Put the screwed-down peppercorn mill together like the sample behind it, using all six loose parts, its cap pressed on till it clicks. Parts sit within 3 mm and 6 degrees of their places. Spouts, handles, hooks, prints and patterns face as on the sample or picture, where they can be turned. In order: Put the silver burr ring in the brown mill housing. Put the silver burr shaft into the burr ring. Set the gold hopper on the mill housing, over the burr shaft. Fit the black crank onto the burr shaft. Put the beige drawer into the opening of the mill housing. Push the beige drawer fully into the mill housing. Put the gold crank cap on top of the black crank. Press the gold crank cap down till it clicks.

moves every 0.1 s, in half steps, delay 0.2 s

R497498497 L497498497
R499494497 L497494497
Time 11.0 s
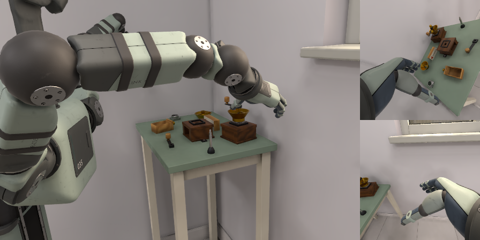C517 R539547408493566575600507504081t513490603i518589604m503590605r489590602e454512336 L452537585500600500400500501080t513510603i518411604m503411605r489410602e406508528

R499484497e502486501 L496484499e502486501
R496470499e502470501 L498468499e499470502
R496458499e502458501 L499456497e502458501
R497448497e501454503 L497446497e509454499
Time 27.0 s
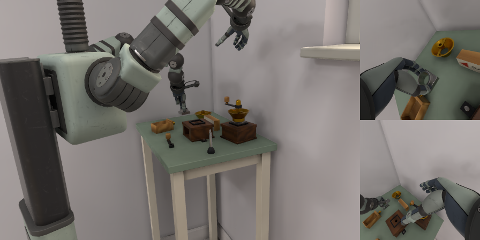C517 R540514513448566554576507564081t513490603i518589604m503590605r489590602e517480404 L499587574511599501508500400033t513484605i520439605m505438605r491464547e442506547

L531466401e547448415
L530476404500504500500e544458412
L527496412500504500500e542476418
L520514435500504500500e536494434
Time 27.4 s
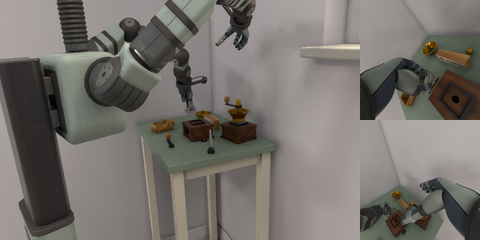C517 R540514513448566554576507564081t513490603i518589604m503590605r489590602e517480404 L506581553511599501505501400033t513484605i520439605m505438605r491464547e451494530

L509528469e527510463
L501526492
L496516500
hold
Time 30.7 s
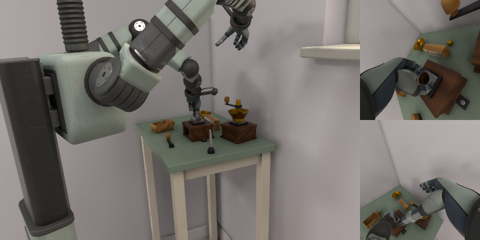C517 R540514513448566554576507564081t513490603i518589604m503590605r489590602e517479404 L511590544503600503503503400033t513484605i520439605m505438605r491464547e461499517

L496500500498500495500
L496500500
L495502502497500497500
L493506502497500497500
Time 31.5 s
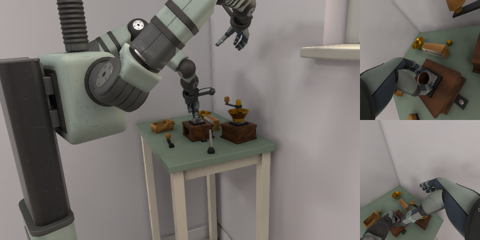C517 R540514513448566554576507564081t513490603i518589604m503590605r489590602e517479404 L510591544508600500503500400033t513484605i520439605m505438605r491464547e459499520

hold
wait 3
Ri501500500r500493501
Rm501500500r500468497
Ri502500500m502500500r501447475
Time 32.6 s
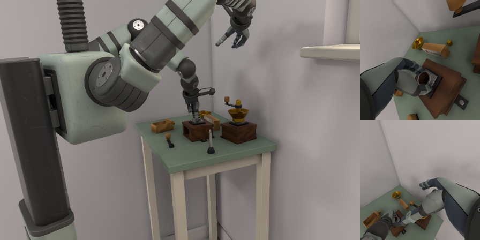C517 R540514513448566554576507564081t513490603i520589604m505590605r491535572e517479404 L510591544508600500503500400033t513485605i520439605m505438605r491464547e459499520

Rr500500495
R494506498499500497500t500503501i500494501m500497500r500501496 L496500500t500492499i499504500m500504499
R489522494494502493500t500507501i500490501m500493500 Lt500499500i500501500m500501500
R481542488490504488500t500510501i500488501m500490500 L496498500t500501500i500499500m500499500
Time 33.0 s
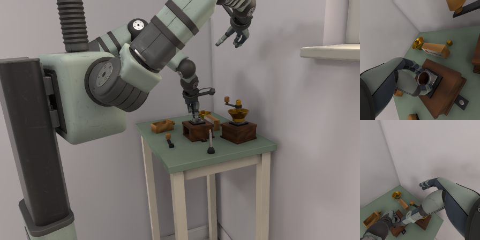C517 R540514513448566554576507564081t513489603i520589604m505590605r492533557e517479403 L510591544508600500503500400033t513485605i520439605m505438605r491464547e459499520

R472564485484506481500t500511500i500489500m500489500
R465582480479506477500t500511500i500490500m500489500 Lt500501500i500499500m500498500
R464590478478506474500t500511500i500490500m500489500 Li500499500m500498500
R462594475476508474500t500511500i500489500m500489500 L496490500t500504500i500494500m500495500
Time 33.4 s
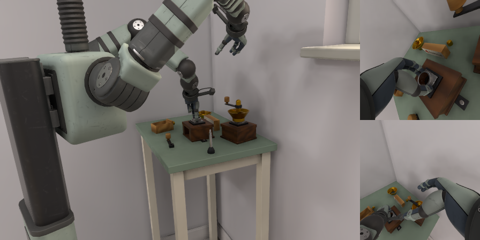C517 R537526510457576550579504561062t513501604i520574606m505578605r492534556e514476404 L510591544508600500503500400037t513487605i520437605m505437605r491464547e459499520

R462596475476508474500t500511500i500490500m500489500 L496474500t500508500i500491500m500492500r500501504
R462596475476508474500t500510500i500495500 L487456506500504496500m500492500r500502505
R462596475476508474500t500503500i500497500m500495500 L472442517498510489500t500504500r500502506
R462596477476508474500t500503500m500496500 L458442531494516481500r500501505
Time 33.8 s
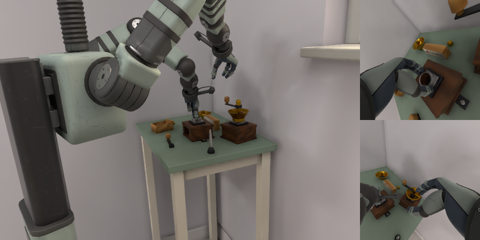C517 R531546504476589537582499557037t513514605i520562606m505565605r492534556e510472411 L510587544508600500503500400049t513492605i520430606m505431605r492465549e457495521

R461596479476508474500t500503499i500496499m500498499 L446454540492522476500
R463594479476506474500t501514497i499492498m500493498r500500498 L439464543491524473500r500500502
R465590480478506474500t500501500i501500500m500499500r499500500 L439468543491524473500
R471576480480506480500t500505500i500499500m500497500r500500499e464534606 L441468544493524474500
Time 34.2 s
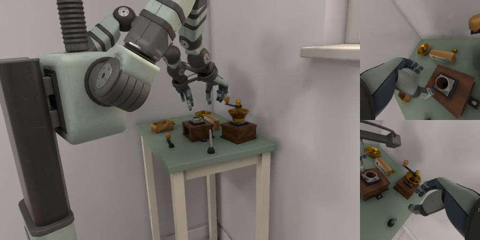C517 R524567499496598522585492553028t513519604i520558605m505560605r492534555e503472431 L501577550522597495489497401054t513494605i520428606m505427605r492467554e437483535

R480552486486504486500t499494501i501504501m500503501r500500501e473532575 L441468542493526474500
R487530489493502491500e482524547 L442468540492526471500
R495514492498502495500 L442468540492526471500e327566562
R498504495i500501500 L445470539493524474500e338584543
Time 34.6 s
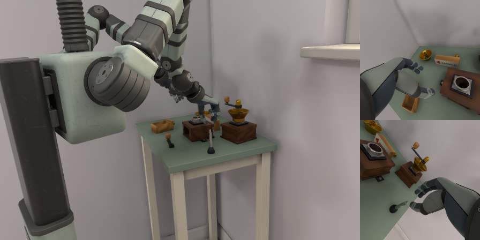C517 R520582495510599510585487551024t513522604i520558605m505558605r492534555e496478448 L489570560539591484470496405054t513494605i520428606m505427605r492467555e405485551

L447470538493524474500e350596524
L458474531495520479500e382596511
L470482523497514484500e421584504
L483490511497510490500
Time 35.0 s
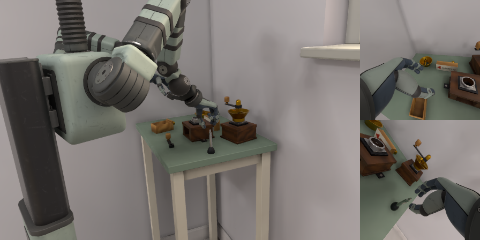C517 R519583495511599509585486551028t512519604i520559605m505560605r492534555e496478449 L478563568553580471454499411054t513494605i520428606m505427605r492467555e373504556

L493494502
hold
L499498497
hold
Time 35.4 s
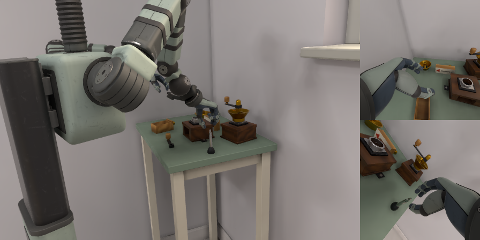C517 R519583495511599509585486551028t512519604i520559605m505560605r492534555e496478449 L475562570555576467449500414054t513494605i520428606m505427605r492467555e368511556

hold
hold
R498498495 L501498496
R498498495
hold
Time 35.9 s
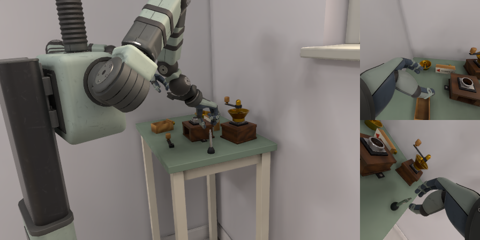C517 R519583495511599509585486551028t512519604i520559605m505560605r492534555e496478449 L475562570555577467449500414054t513494605i520428606m505427605r492467555e368511556

hold
R500514500t500503500i500497500m500497500
R502532501t501509499i499495499m500496499r500500499
R504546501t500501500i500499500m500499500r500499500
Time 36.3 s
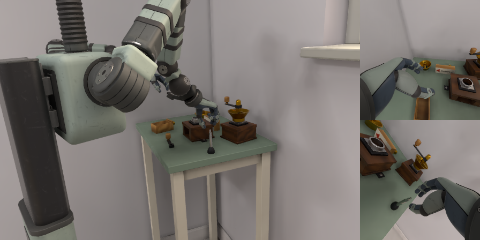C517 R519584495511599509585486551027t512519604i520559605m505559605r492534555e496479450 L475562570555577467449500414054t513494605i520428606m505427605r492467555e368511557

R505550504500500500500t500503500i500498500m500498500
R503548503t501514496i499492498m500492498r500500499 L500498496
R504538501t500499500i500500501m500499500r500501500
R501520498t500496501i500502501
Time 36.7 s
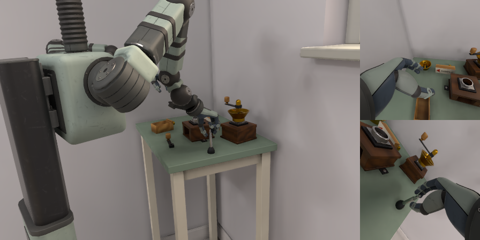C517 R520594496511599509585486551016t513526603i520554605m505555605r492533555e498487457 L475562570555577467449500414054t513494605i520428606m505427605r492467555e368511557

Rr500500501
Rm500502501
hold
R501500498
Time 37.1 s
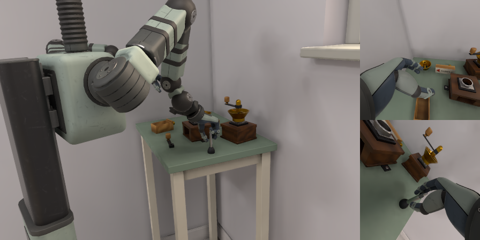C517 R520597496511599509585486551021t513522604i520556606m505556605r492534556e499490458 L475562570555577467449500414054t513494605i520428606m505427605r492467555e368511556

hold
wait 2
Rt500504500i500495500m500496500
Rt500506500i500494500m500495500
Ri500493500m500495500
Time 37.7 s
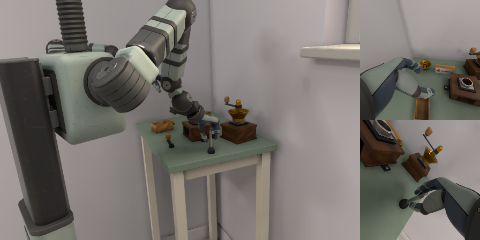C517 R520597496511599509585486551020t513523604i520555606m505556605r492534556e499490458 L475562570555577467449500414054t513494605i520428606m505427605r492467555e368511557

Rt500505500i500494500m500495500
Rt500504500m500495500
Rt500502499i500497499m500498499
Rt500506498i499495498m500497498r500500499
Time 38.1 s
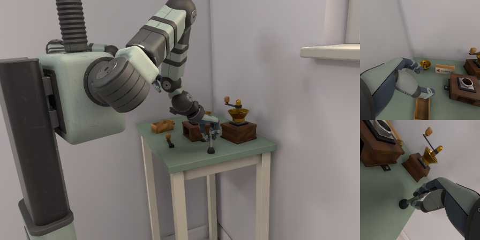C517 R520597496511599509585486551007t513529605i520548606m505549606r492534556e499490458 L475562570555577467449500414054t513494605i520428606m505427605r492467555e368511557

Rt501507497i499495498r500500497
Rt501506499i499497499
Rt501506498i499496498
Rt501507498i499495498m500497499r500500498
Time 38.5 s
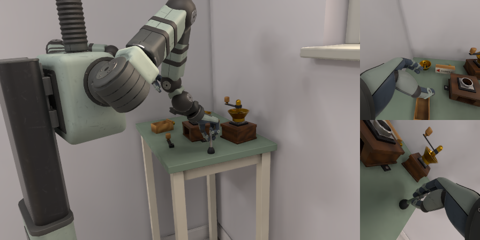C517 R520597496511599509585486551004t513530604i520547605m505548604r492534553e499490458 L475562570555577467449500414054t513494605i520428606m505427605r492467555e368511557

Rt501508497r500500498
Rr500500498
R499498497r500500498e515506493
Rm500497499r500500498e541518481
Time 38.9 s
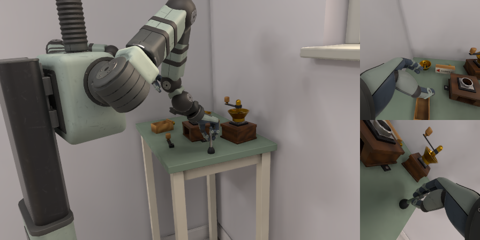C517 R520597496511599509585486551004t513531604i520547605m505548604r492534551e499490458 L475562570555577467449500414054t513494605i520428606m505427605r492467555e368511557

Re559530473
Rr500501498e563536470
Re557542473
R499494497e543534476
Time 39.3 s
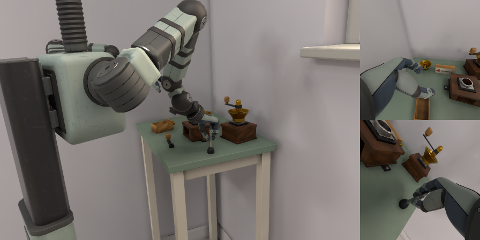C517 R520597496511599509585486551004t513531604i520547605m506548605r492534549e509495453 L476562570555577467449500414054t513494605i520428606m505427605r492467555e368511557

R497478501e515502484
R495460513m499496498r500501499
R490446539
R485442561t502509497
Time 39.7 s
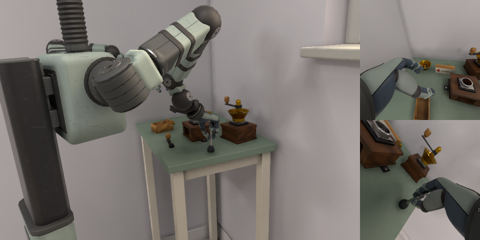C517 R520593498511599509585486551004t513531604i520547605m505548605r492535548e513496450 L476562570555577467449500414054t513494605i520428606m505427605r492467555e368511556

R483440579t502510497i499494498m500496498
R484442588t502512496i499493498m500495498
R482440592500500500500
R481440589e463504535
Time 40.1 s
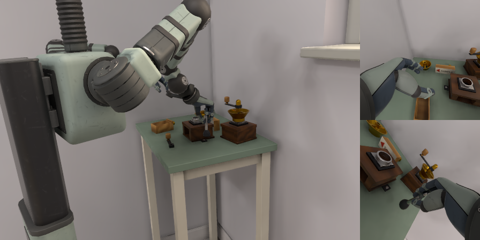C517 R517581513511599508585486551003t513531604i520547605m505547604r492536547e506491453 L475562570555577467449500414054t513494605i520428606m505427605r492467555e368511557

R481440589i498493497m500494497e462512537
R482448587
R484466582501500498500
R486488570
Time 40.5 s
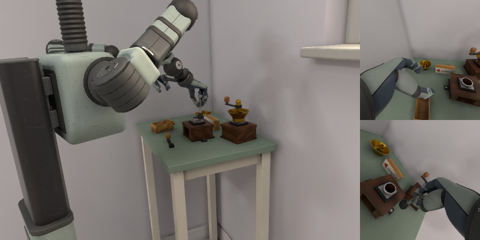C517 R513569533511599508585487551002t513531604i520546605m505547604r492536547e497492461 L475562570555577467449500414054t513494605i520428606m505427605r492467555e368511556

R491512540e480540535
R498524512e506538519
R503518497e510522508
R502508494e502510505
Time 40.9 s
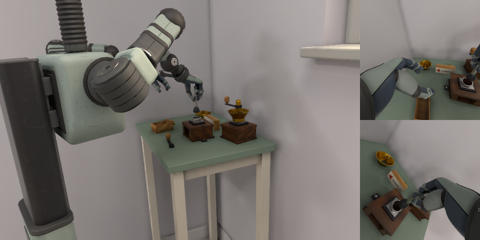C517 R510570543511599508585486551002t513531604i520546605m505547604r492536547e492498467 L475562571555577467449500414054t513494605i520428606m505427605r492467555e368511556

hold
hold
hold
hold
